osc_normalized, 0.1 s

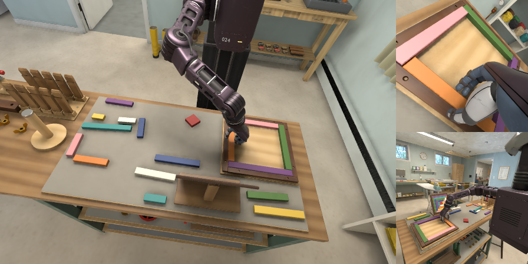R 515 43 49, 0 -27 -96, 1 96 -27, 31, tips 13 17 105, 20 60 105, 5 60 105, -9 34 55, -18 33 50. Base. Camera 957 -101 665, -59 1 -81, -11 99 9

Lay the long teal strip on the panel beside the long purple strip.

[-0.001, -0.006, 0.065, 0.110, 0.003, 0.000, 0.21, 0.000, 0.000, 0.000, 0.000, 0.000, 0.000, 0.000, 0.000, 0.000, 0.000, 0.000, 0.000, 0.000, 0.000, 0.000, 0.000, 0.000, 0.000]
